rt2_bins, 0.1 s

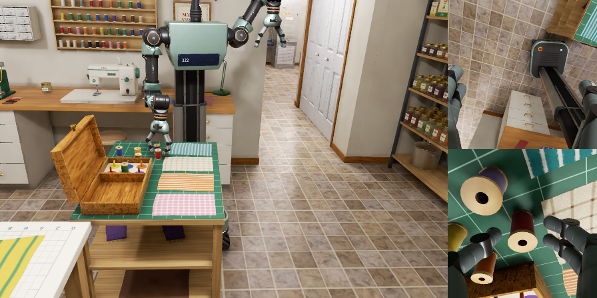R 456 -277 899, 19 -12 -97, 53 85 0, 47, tips 0 -33 145, 12 32 147, -12 32 146. L 314 327 1371, 0 0 -100, 0 -100 0, 126, tips 0 75 145, 12 -74 147, -12 -74 147. Base. Camera 2010 -467 1582, -87 29 -40, 30 95 3

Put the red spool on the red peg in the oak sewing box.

0 128 127 127 128 128 128 159 128 128 128 128 128 128 128 128 128 128 128 128 128 128 128 0 128 128 128 128 128 128 128 128 128 128 128 128
